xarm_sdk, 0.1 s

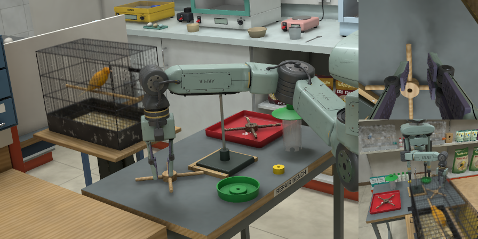R 758 104 62, 0 0 -100, 66 75 0, 28. Base. Camera -331 1054 701, 69 -65 -33, -71 -70 -9
arm.set_servo_cartesian([757.6, 104.2, 62.1, 179.8, 0.1, 138.4])
arm.set_gripper_position(195)
base.move(0.0, 0.0, 0.0)

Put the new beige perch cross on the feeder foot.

arm.set_servo_cartesian([746.6, 93.1, 37.8, 179.9, -0.1, 138.4])
base.move(-0.1, 0.0, 0.0)
